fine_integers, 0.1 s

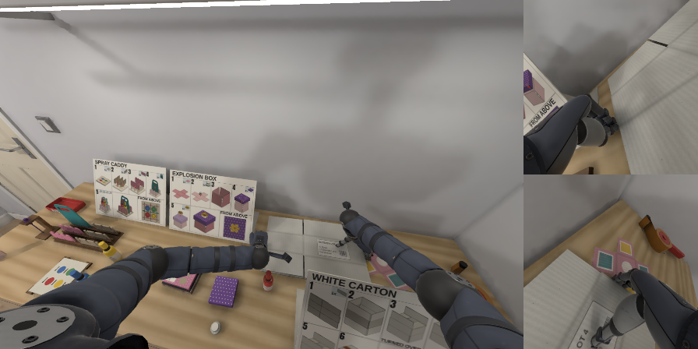R 620 -253 825, -2 17 -99, 9 -98 -17, 96, tips 15 -12 123, 21 108 123, 4 109 125, -12 108 121, -28 104 102. L 525 136 814, 12 13 -98, -98 -16 -14, 0, tips 13 -50 121, 21 -48 124, 3 -50 125, -12 -51 122, -28 -53 109. Base. Camera 132 23 1564, 75 21 -63, 27 -96 0
61982,-25255,82506,-29717,-1359,162,9600,1503,-1201,12308,2132,10834,12322,410,10876,12463,-1248,10797,12123,-2816,10442,10219,52503,13624,81419,-22664,19026,-112,0,1270,-4976,12114,2124,-4792,12446,288,-4985,12493,-1227,-5094,12163,-2757,-5299,10926,0,0,0

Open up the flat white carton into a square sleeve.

61904,-24939,82337,-29615,-1357,184,9600,1493,-1193,12310,2131,10433,12422,409,10477,12562,-1256,10666,12164,-2816,10434,10224,52473,13401,81402,-22663,19079,-119,0,1871,-6970,11016,1926,-3391,11746,476,-4118,12032,-1227,-5186,12169,-2749,-5296,10927,-4,0,7
